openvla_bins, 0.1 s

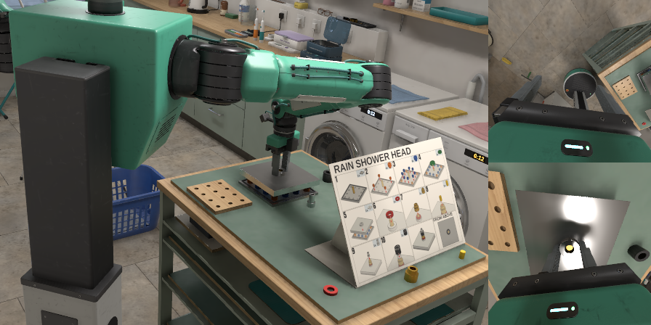R 112 22 1828, -7 91 41, 64 -27 71, 38. L -437 -393 1858, -7 91 41, 96 17 -22, 110. Base. Camera 837, 7 -91 -41

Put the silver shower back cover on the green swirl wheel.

128 133 130 128 128 128 67 128 128 128 128 128 128 255 128 128 128
